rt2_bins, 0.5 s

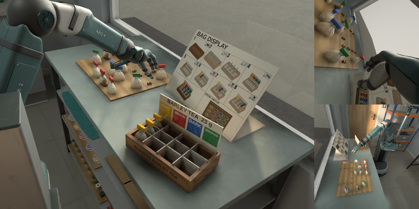R 431 -561 124, -3 -49 -87, 82 -51 26, 39, tips 15 20 124, 21 74 125, 4 74 125. Base. Camera -475 -173 642, 74 -34 -57, -39 -92 5

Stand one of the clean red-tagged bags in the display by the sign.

0 203 85 129 117 129 145 151 128 128 128 128 128 128 128 128 128 128 128 128
